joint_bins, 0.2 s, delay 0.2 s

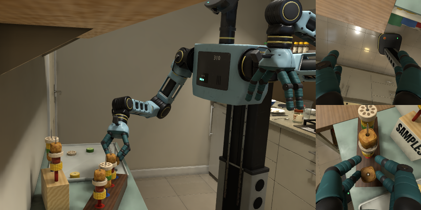R joints 13 24 -27 105 44 -68 65, 497 -74 142, 37 53 -77, 82 -57 0, 25, tips 19 -21 131, 19 20 131, -19 22 131, -19 -22 132. L joints 86 110 -57 125 -71 113 -70, 272 434 427, 0 0 -100, 0 -100 0, 112, tips 19 66 131, 19 -66 131, -19 -66 131, -19 66 131. Torso joints 874. Base. Camera 937 972 548, -50 -85 -18, -86 50 4

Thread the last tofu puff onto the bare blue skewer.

128 128 128 128 128 128 128 58 128 128 128 128 128 128 128 128 128 128 129 128 128 128 128 128 128 128 128 255 128 128 128 128 128 128 128 128 128 128 128 128 128 128 128 128
